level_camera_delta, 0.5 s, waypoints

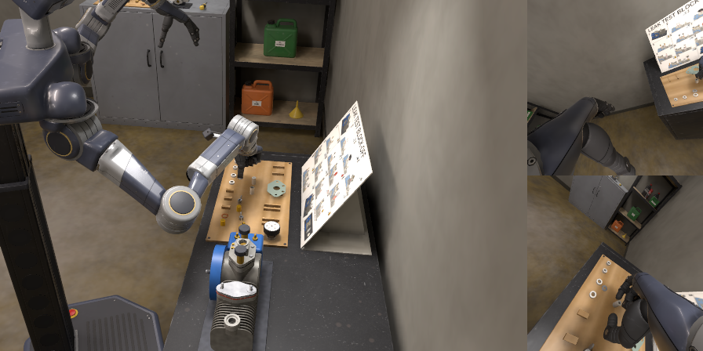R -31 824 1278, -1 100 0, 13 0 99, 16, tips 17 25 106, 17 68 108, 7 44 74, -10 40 66, -21 39 59. L -258 529 1594, 0 100 0, -95 0 -32, 96, tips 15 12 123, 21 -106 124, 4 -106 125, -13 -107 122, -28 -104 102. Base. Camera 887, 2 55 84, 100 -4 0

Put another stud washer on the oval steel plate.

R495547568501494500499t500500500i499499500m500500500r500500500l500500499 L500500501500500500500 B500500500
